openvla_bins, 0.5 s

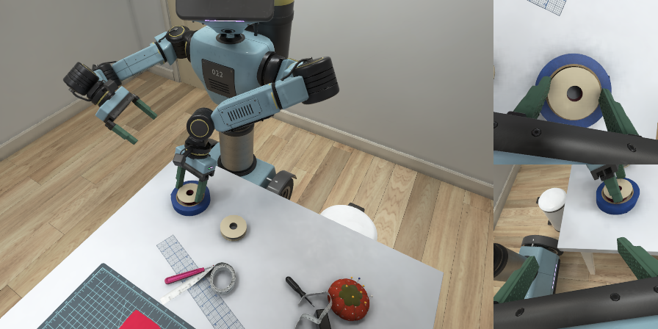R -314 -113 948, 72 61 34, -29 70 -65, 110. L -164 75 891, -25 86 45, -78 -45 44, 68. Camera 1506, 0 -69 -73

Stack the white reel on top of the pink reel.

128 128 128 128 128 128 255 128 129 129 128 128 128 187
